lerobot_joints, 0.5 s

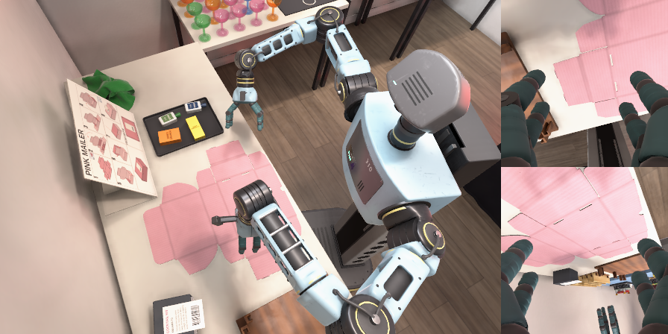R joints -9 96 1 111 -49 64 27, 413 -285 991, 8 64 -77, -96 26 12, 98, tips 19 -56 131, 19 58 131, -19 58 131, -19 -58 131. L joints 115 40 -102 107 -74 87 -25, 451 130 1056, 6 1 -100, 1 -100 -1, 81, tips 19 52 135, 19 -46 136, -19 -46 136, -19 46 136. Torso joints 699. Base. Camera 485 390 1886, -7 -49 -87, -99 11 2
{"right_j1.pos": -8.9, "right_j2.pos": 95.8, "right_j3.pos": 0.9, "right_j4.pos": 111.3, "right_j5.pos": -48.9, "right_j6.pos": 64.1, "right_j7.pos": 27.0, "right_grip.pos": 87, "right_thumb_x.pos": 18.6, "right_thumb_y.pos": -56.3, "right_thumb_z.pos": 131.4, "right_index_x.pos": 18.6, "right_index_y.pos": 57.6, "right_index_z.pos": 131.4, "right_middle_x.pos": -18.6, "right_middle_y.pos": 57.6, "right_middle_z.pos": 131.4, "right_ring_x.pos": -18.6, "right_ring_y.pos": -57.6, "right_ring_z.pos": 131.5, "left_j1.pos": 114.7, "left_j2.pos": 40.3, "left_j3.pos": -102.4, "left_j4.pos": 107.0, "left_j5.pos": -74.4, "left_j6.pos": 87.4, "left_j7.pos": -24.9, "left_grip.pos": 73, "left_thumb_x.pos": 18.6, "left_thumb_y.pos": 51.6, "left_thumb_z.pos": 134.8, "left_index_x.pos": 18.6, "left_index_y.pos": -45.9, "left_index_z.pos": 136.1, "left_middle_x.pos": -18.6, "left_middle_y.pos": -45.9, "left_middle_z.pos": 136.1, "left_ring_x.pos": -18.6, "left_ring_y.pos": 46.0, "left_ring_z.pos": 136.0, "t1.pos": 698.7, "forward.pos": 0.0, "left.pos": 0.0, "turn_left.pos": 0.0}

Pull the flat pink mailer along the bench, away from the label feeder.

{"right_j1.pos": -8.4, "right_j2.pos": 95.7, "right_j3.pos": 0.6, "right_j4.pos": 111.4, "right_j5.pos": -49.0, "right_j6.pos": 64.3, "right_j7.pos": 27.0, "right_grip.pos": 75, "right_thumb_x.pos": 18.6, "right_thumb_y.pos": -48.8, "right_thumb_z.pos": 131.3, "right_index_x.pos": 18.6, "right_index_y.pos": 50.1, "right_index_z.pos": 131.5, "right_middle_x.pos": -18.6, "right_middle_y.pos": 50.1, "right_middle_z.pos": 131.5, "right_ring_x.pos": -18.6, "right_ring_y.pos": -50.1, "right_ring_z.pos": 131.5, "left_j1.pos": 106.1, "left_j2.pos": 12.0, "left_j3.pos": -105.0, "left_j4.pos": 80.7, "left_j5.pos": -81.4, "left_j6.pos": 77.9, "left_j7.pos": -22.4, "left_grip.pos": 100, "left_thumb_x.pos": 18.6, "left_thumb_y.pos": 64.2, "left_thumb_z.pos": 131.0, "left_index_x.pos": 18.6, "left_index_y.pos": -63.8, "left_index_z.pos": 131.0, "left_middle_x.pos": -18.6, "left_middle_y.pos": -63.8, "left_middle_z.pos": 131.0, "left_ring_x.pos": -18.6, "left_ring_y.pos": 63.6, "left_ring_z.pos": 131.0, "t1.pos": 698.5, "forward.pos": -0.1, "left.pos": 0.0, "turn_left.pos": 0.0}
